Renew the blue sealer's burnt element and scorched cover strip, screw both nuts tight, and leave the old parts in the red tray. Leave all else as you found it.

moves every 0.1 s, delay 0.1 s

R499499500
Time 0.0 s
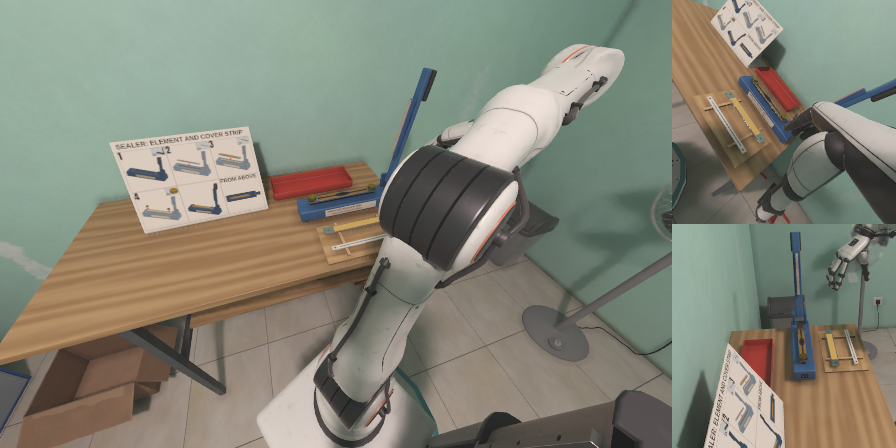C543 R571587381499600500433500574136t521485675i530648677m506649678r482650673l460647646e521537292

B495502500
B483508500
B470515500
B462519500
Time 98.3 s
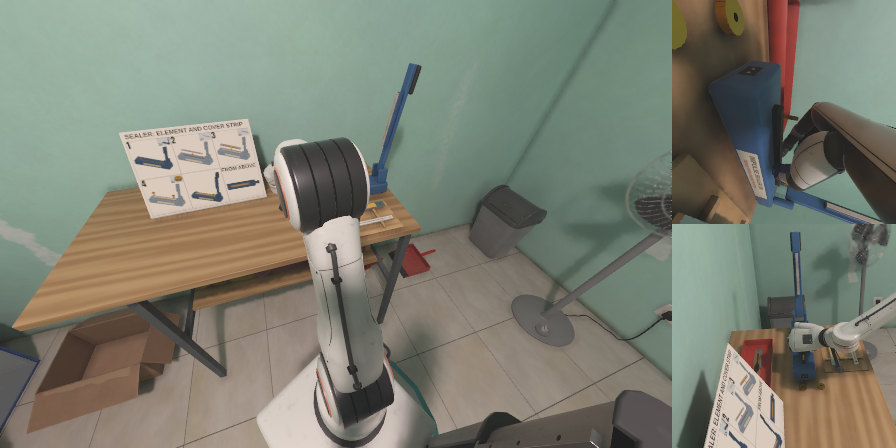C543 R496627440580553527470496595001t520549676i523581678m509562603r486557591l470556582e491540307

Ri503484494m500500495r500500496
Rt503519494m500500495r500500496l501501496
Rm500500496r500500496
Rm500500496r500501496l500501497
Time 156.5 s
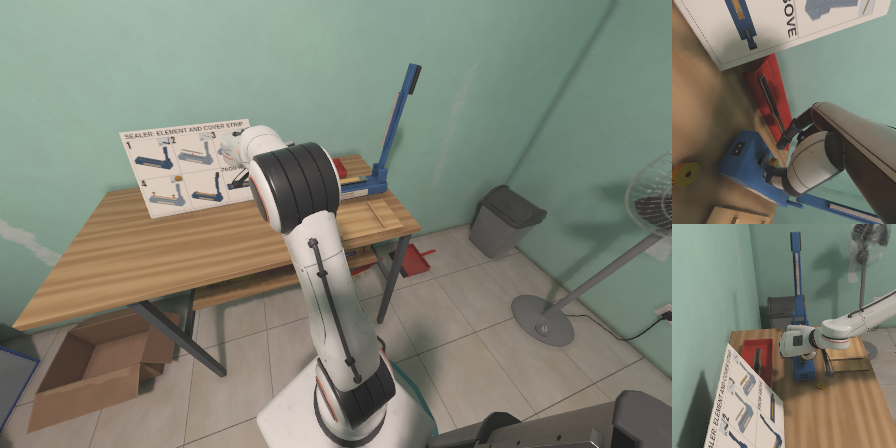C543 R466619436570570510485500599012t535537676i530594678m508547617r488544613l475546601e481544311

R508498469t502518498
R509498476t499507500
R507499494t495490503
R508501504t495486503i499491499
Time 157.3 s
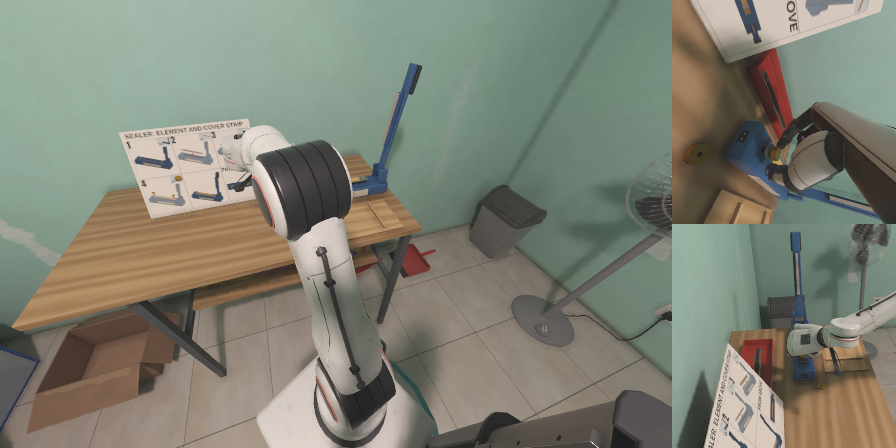C544 R471619430570570511485500599010t531539677i529593679m508547617r488544613l475546601e486541305

R510500498i500485495
R503500502i501490496
R497500506i502495497
R495499505i503502499
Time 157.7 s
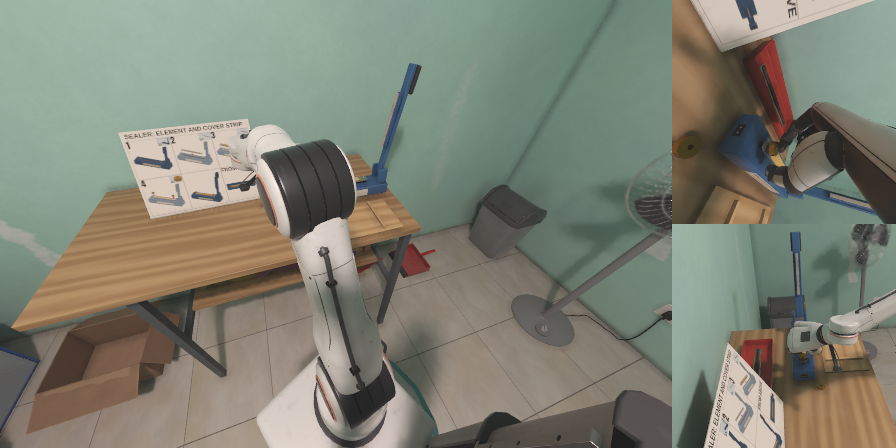C544 R473619432570570510486500599006t531539677i530585676m508547617r488544613l475546601e485541306

R497499502i503510502
Ri502514504
Ri499507503
Ri498499500
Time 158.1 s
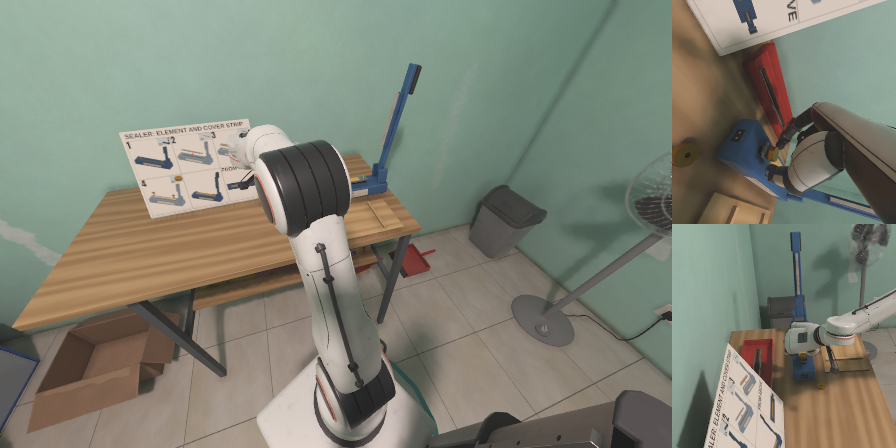C544 R472619433570570510485500599013t531539677i532598679m508547617r488544613l475546601e485541307

Ri498495499
hold
hold
hold
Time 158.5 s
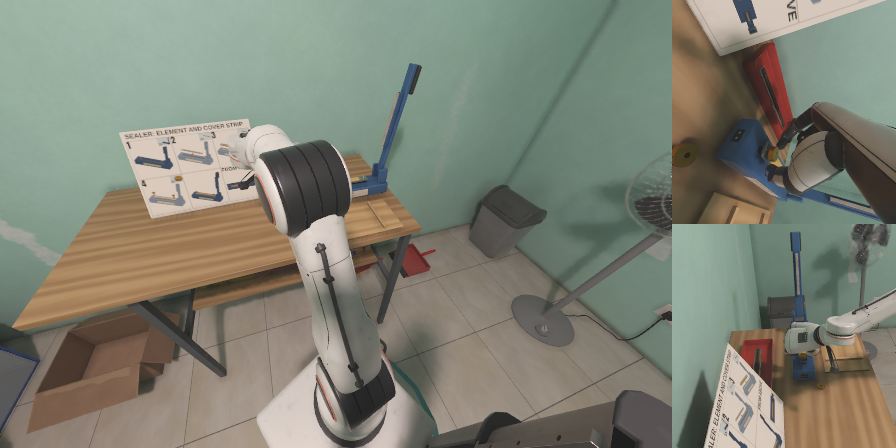C544 R472619433570570511485500599011t530538677i530594678m508547617r488544613l475546601e485541307

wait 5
R506499508
R509499516
R503500510500500501500
R495500498
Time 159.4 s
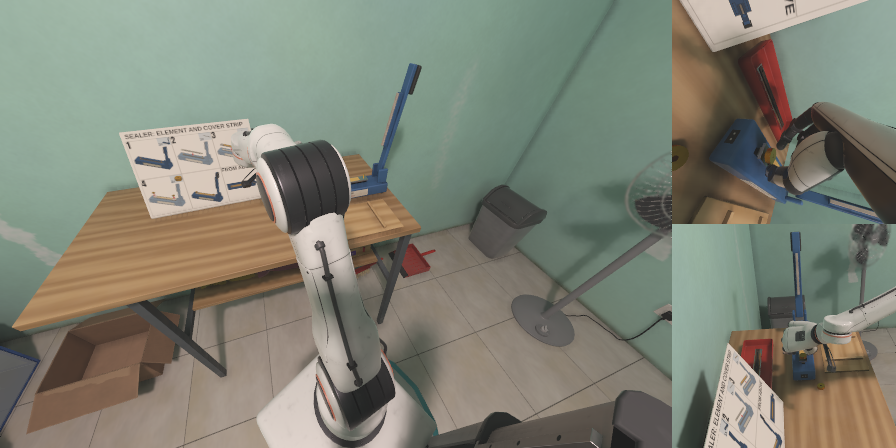C544 R474620437570571510485500599012t529538677i530594678m508547617r488544613l475546601e485543310

R490498492t502501500
R489498493t505502500
R488499496t507504500
R488499498t508507499
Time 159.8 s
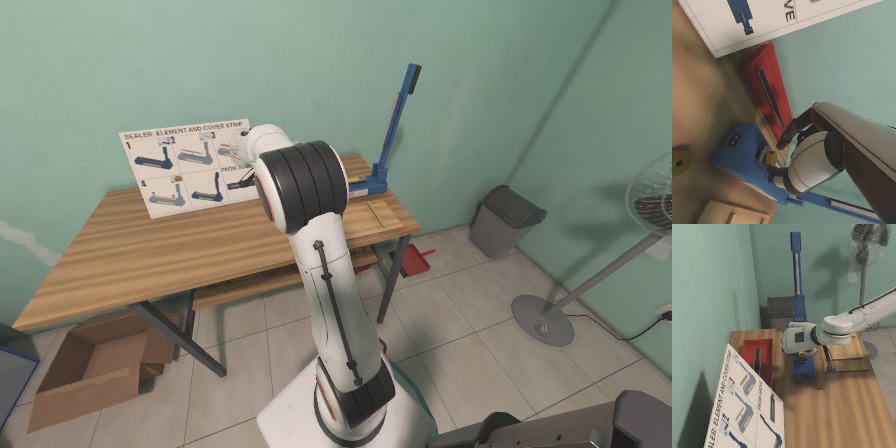C543 R470619435570571511485500599015t530534678i530594678m508547617r488544613l475546601e484543309

R489499501t507511497
R490499504t504514496
R491499506t502516495
R494499504t500516495
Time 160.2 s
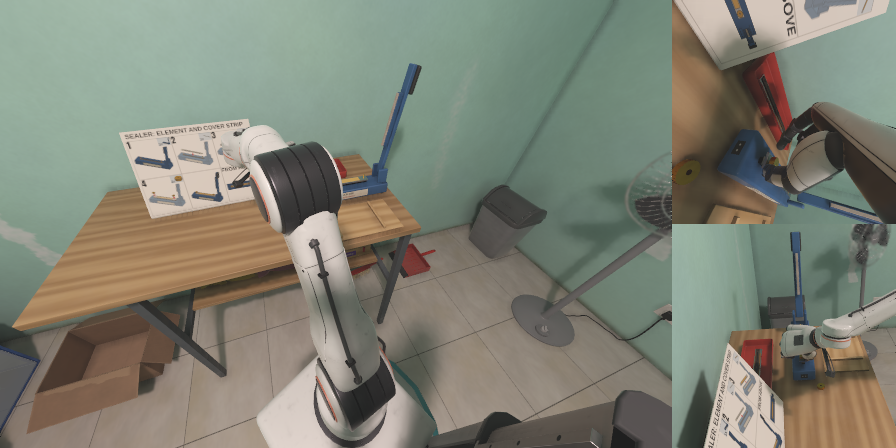C543 R466619436570571510485500599011t536539676i530594678m508547617r488544613l475546601e481544311

R501499485t499514496
R506498468t499515497
R508497476t497506500
R507499494t496492503
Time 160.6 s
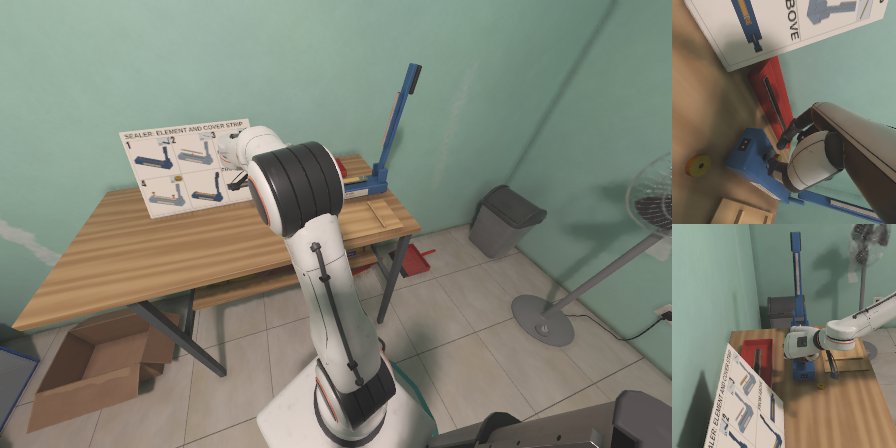C543 R467619428570571512484499599000t533551674i531597679m508547617r488544613l475546601e485541305

R507501504t497489503i499493499
R509500504t499490502i498491498
R511499503i498489498
R512500501i498487497
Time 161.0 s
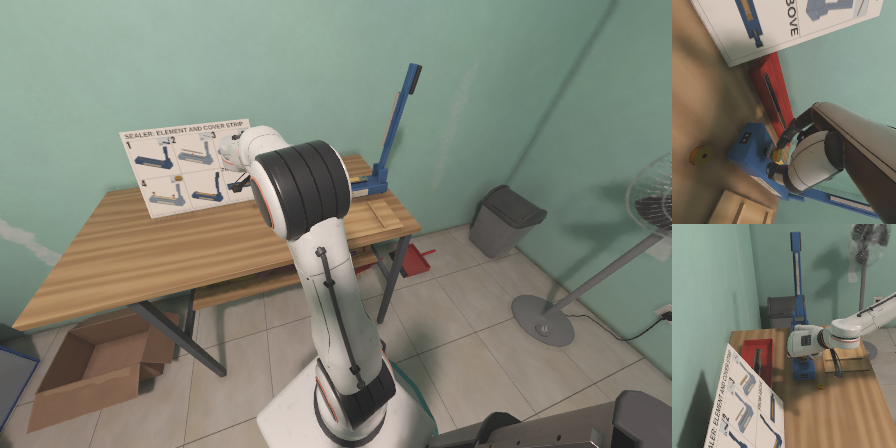C544 R469619430570571511484500599010t531540677i530595678m508547617r488544613l475546601e485541305

R512500499i499486497
R511500497t500499500i500486496
R511500495i501486496
R510499496i502489496
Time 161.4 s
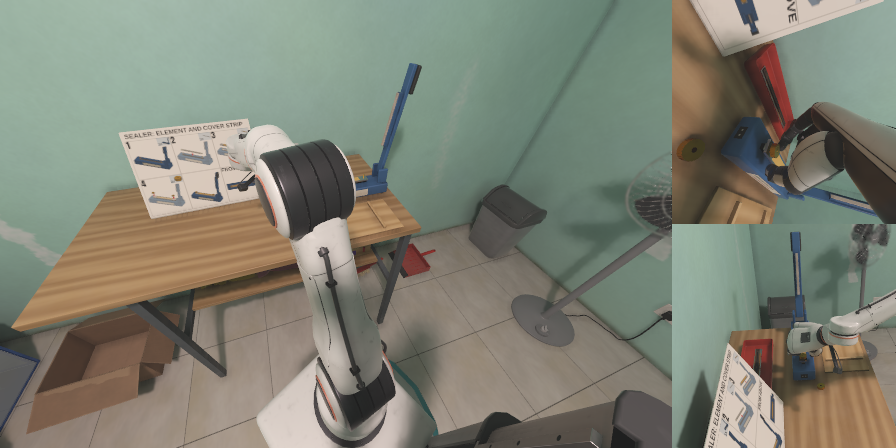C544 R473619430570571511485500599009t531539677i529591678m508547617r488544613l475546601e487540304

R505499511i502493498
R499501525i502500500
R494501518i500509503
R492499502i499509502
